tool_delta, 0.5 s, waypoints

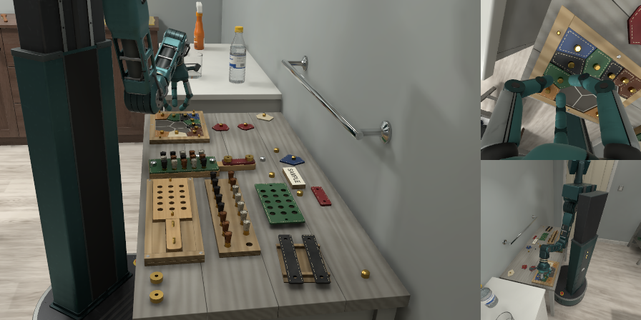R -199 519 1498, 0 100 0, 17 0 -98, 30, tips 0 -23 152, 21 12 152, -20 12 152. Base. Camera 576, 2 43 90, 100 -5 0

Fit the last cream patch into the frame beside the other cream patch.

R622494469499501501501t500498500i501501500m499501500 B501500500
